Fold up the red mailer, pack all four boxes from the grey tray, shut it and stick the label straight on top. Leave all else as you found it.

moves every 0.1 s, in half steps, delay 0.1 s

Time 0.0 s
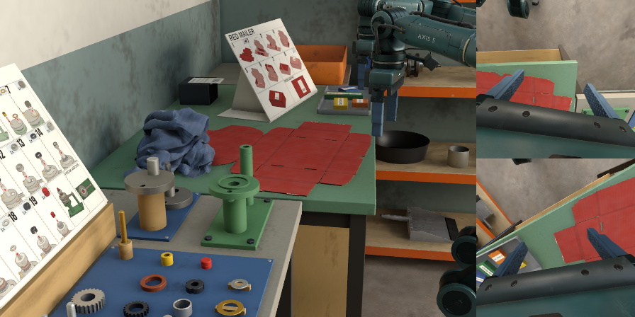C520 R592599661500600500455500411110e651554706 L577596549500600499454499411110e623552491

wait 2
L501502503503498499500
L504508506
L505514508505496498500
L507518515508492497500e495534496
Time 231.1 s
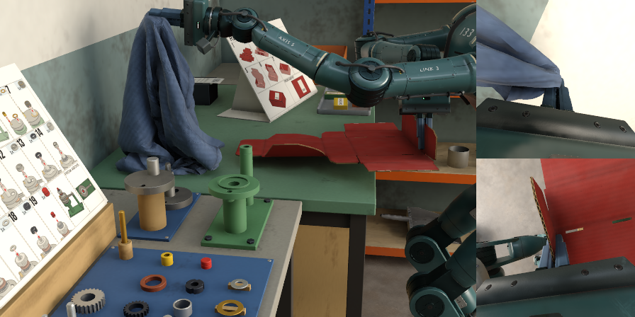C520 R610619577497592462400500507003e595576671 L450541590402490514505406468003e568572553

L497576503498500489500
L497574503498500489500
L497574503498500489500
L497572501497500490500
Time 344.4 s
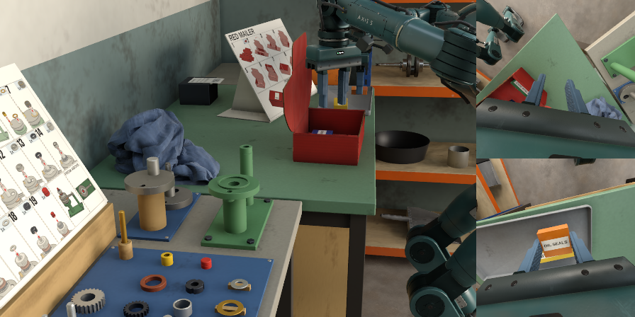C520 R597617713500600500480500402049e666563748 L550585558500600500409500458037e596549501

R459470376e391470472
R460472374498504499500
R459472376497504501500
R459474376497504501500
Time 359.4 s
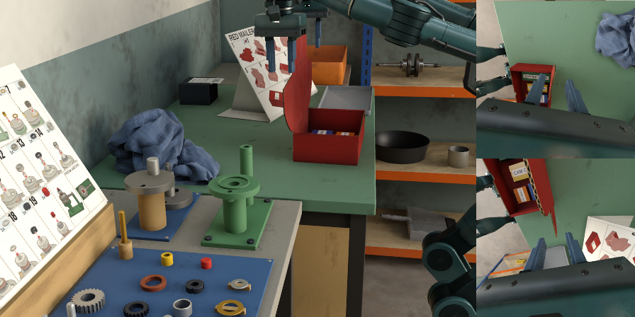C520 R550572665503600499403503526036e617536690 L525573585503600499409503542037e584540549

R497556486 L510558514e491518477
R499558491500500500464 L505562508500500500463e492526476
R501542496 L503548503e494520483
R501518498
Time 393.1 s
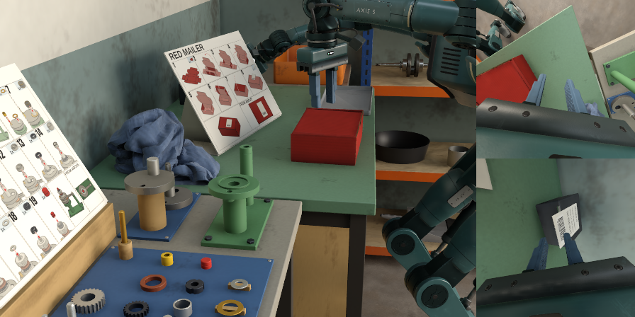C520 R490610752420557516444418512030e607561753 L546586563504600502421505439036e608538523

R459510508
R465502508
R478492507
R490484503
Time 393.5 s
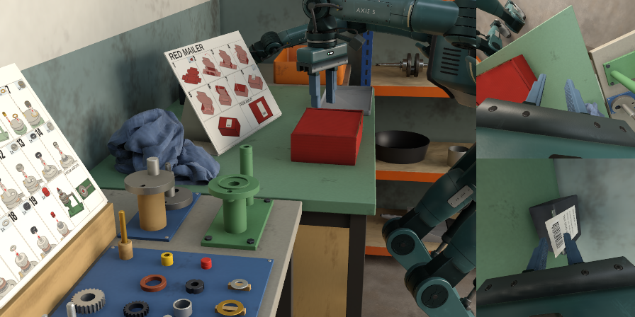C520 R482612753420558516444418512030e599563747 L546586563504600502421505439036e608538523

R496486500
hold
hold
R500500500500500500470
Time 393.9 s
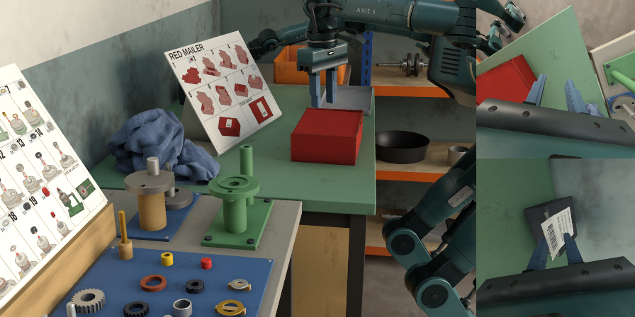C520 R481610753420557516444418512030e599562746 L546586563504600502421505439036e608538523

hold
hold
hold
hold
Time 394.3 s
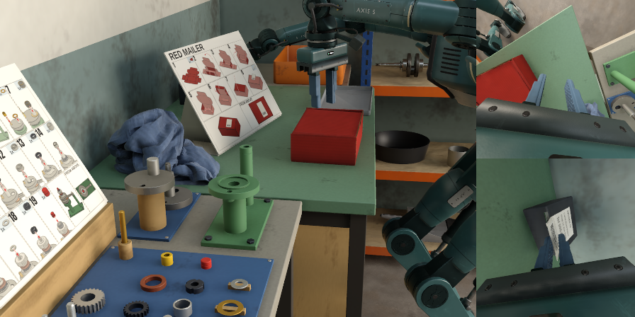C520 R481610753420557516444418512003e599562746 L546586563504600502421505439036e608538523

hold
hold
hold
R497478501
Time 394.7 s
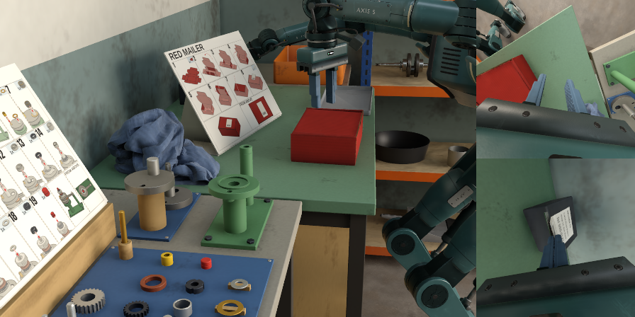C520 R481610753420557516444418512000e599562746 L546586563504600502421505439036e608538523

R495454502
R488432504502500501500
R487426501
R493420502500502500500
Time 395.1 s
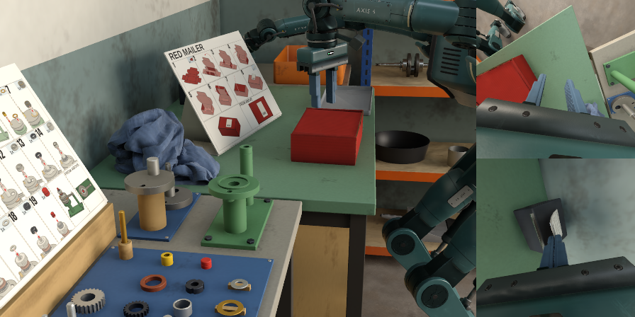C520 R479599754420557517444418511000e598560746 L546586563504600502421505439036e608538523

R507424503500504500500e508462501
R542438503500508500500
R577456499500510500500
R601470500500514500500
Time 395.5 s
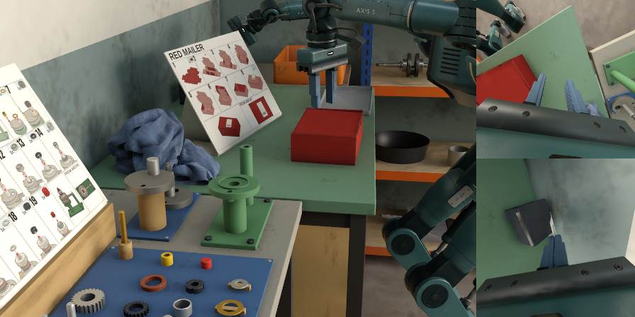C520 R485585754421557520444418513000e601552747 L546587563504600502421505439036e608538523

R610474499500514500500
R610476499500514500500
R603478498498514499500
R565486497498510499500
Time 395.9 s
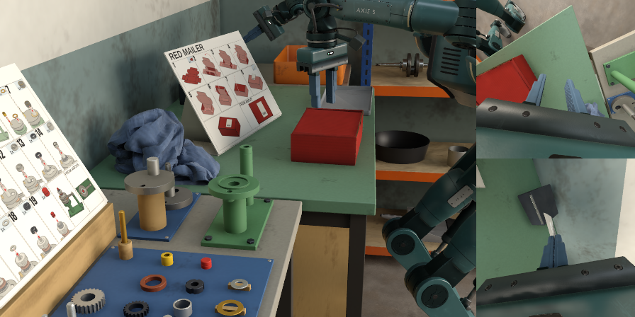C520 R508579754423557528446418519000e620550760 L546587563505600502421505439036e608538523

R522496500
hold
hold
R543494465500506500500
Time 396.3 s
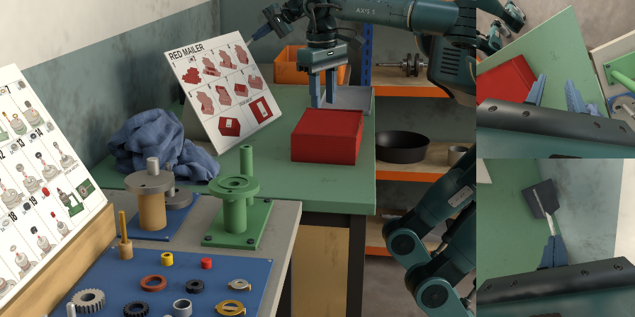C520 R513578754424557530447418521000e626552763 L546587563504600502421505439036e608538523

R585488429500514500500e527494508
R600482416500518500500
R598486417500516500500
R588490416500512500500
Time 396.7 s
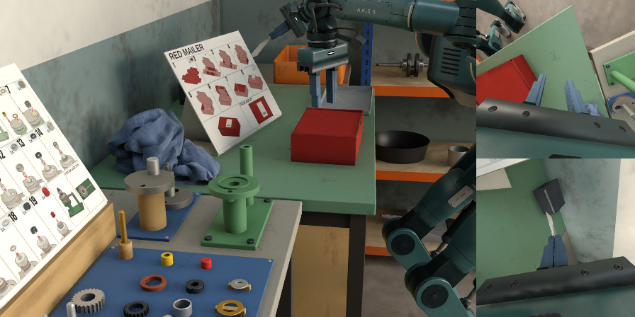C520 R530575740427557537449418526000e630551764 L546586563504600502421505439036e608538523

R579490410498510499500
R567494403499504497500
R554498396501496498500e461456472
R537502392501488498500e453452465
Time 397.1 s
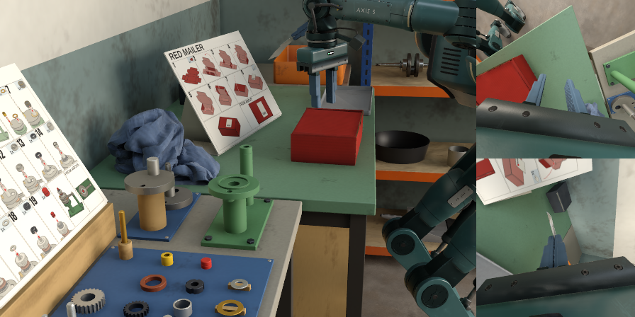C520 R546573721429557540450418528000e627547763 L546586563504600502421505439036e608538523

R524506385500482500500e446454456
R513510381498476499500e442460450
R503510379500472500500e440464445
R497512377500470500500e438468438
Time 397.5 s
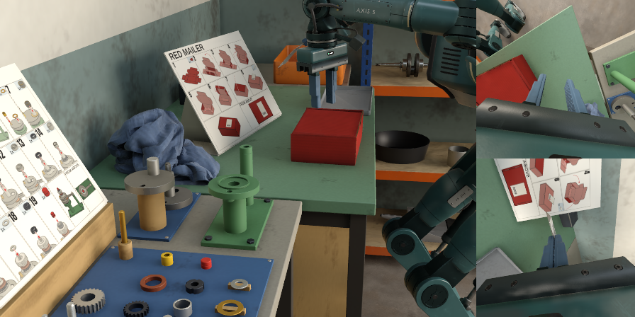C520 R551574697423557530447418520000e616538754 L546586563504600502421505439036e608538523

R496512376500470500500e439474434
R497512379498470499500e445478432
R497512379498468499500
R497512379500468500500
